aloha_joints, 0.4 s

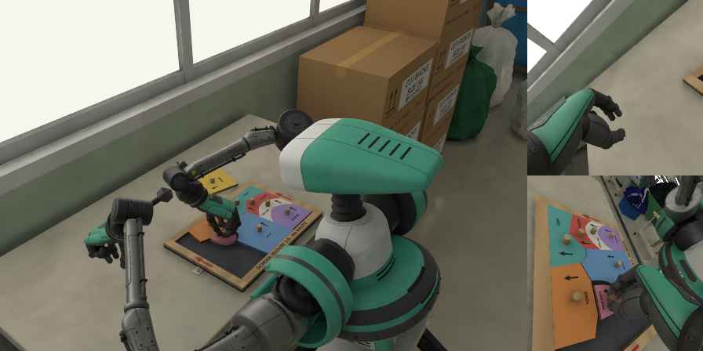R joints 129 -2 -112 72 -46 114 19, 445 13 41, -6 0 -100, -67 -74 4, 6, tips 14 37 124, 24 57 126, 6 58 125, -10 43 56, -22 41 52. L joints 124 83 -83 122 81 -81 39, 502 310 131, 0 0 -100, -100 0 0, 22, tips 15 -29 125, 24 -66 126, 6 -66 125, -10 -40 66, -22 -39 60. Torso joints 133. Base. Camera -221 767 891, 48 -68 -55, -81 -59 1
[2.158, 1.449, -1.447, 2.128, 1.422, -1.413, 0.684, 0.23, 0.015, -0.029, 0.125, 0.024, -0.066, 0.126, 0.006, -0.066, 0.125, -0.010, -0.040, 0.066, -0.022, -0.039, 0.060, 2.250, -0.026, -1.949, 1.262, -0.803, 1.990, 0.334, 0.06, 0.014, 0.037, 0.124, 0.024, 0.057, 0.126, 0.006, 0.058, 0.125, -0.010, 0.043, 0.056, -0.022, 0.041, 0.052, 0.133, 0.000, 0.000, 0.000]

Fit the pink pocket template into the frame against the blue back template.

[2.157, 1.447, -1.448, 2.126, 1.421, -1.412, 0.684, 0.23, 0.015, -0.029, 0.125, 0.024, -0.066, 0.126, 0.006, -0.066, 0.125, -0.010, -0.040, 0.066, -0.021, -0.039, 0.059, 2.267, -0.010, -1.987, 1.285, -0.793, 1.964, 0.310, 0.00, 0.016, 0.044, 0.122, 0.023, 0.052, 0.124, 0.006, 0.055, 0.123, -0.010, 0.043, 0.056, -0.022, 0.041, 0.052, 0.134, 0.000, 0.000, 0.000]
